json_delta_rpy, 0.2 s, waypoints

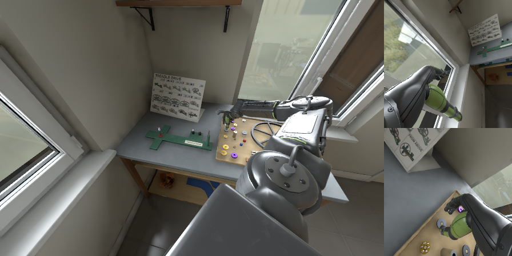R 343 -700 55, -1 -1 -100, 68 -74 0, 38, tips 15 20 125, 24 74 126, 6 73 126, -10 40 66, -21 40 59. L 205 270 500, 24 -11 -97, -87 43 -26, 96, tips 15 12 123, 21 -106 124, 4 -106 125, -13 -107 122, -28 -104 102. Base. Head -48 42. Camera 76 -63 616, 50 -55 -67, -74 -67 0

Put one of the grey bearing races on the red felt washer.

{"right": {"position": {"x": -7.9, "y": 1.8, "z": -13.0}, "thumb": {"thumb_x": 0.2, "thumb_y": 0.1, "thumb_z": 0.0}, "index": {"index_x": 0.0, "index_y": 0.1, "index_z": 0.0}, "middle": {"middle_x": 0.0, "middle_y": 0.1, "middle_z": 0.0}, "ring": {"ring_x": -0.1, "ring_y": 0.0, "ring_z": -0.7}, "little": {"little_x": 0.4, "little_y": 0.0, "little_z": 0.0}}, "left": {"position": {"x": -0.1, "y": 0.4, "z": -0.1}, "rotation": {"roll": -0.1, "pitch": 0.0, "yaw": 0.0}}, "base": {"forward": 0.4, "left": 0.8, "turn_left": 0.0}, "head": {"pan": 0.5, "tilt": 0.0}}
